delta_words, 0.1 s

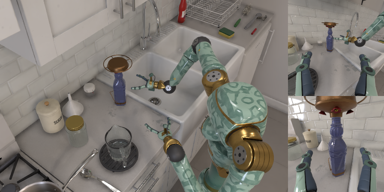R -37 957 1092, -97 2 24, 24 -3 97, 83, tips 0 -49 96, 0 49 97. L 62 903 778, -35 7 93, 94 0 35, 83, tips 0 50 96, 0 -49 97. Camera 1128, 0 70 72, 100 -1 0

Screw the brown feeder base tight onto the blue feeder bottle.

R left 4 down 4 away 8 tipnear 2 ccw 5 tipright 8t500500500i500500500 L right 0
